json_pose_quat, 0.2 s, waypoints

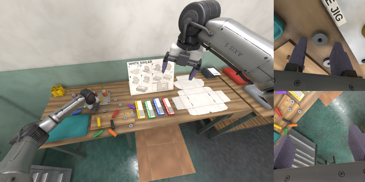R 582 19 491, 0 0 -100, 0 -100 0, 94. L 466 509 36, 0 0 -100, 98 -18 0, 42. Camera 230 33 740, 59 27 -76, 42 -91 0
{"right": {"position": [0.582, 0.019, 0.491], "rotation": [0.000, -1.000, 0.000, 0.000], "gripper": 0.094}, "left": {"position": [0.466, 0.509, 0.036], "rotation": [0.000, 0.768, 0.640, -0.001], "gripper": 0.042}}

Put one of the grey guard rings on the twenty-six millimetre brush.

{"left": {"position": [0.466, 0.510, 0.019], "rotation": [0.001, 0.768, 0.640, 0.000]}}
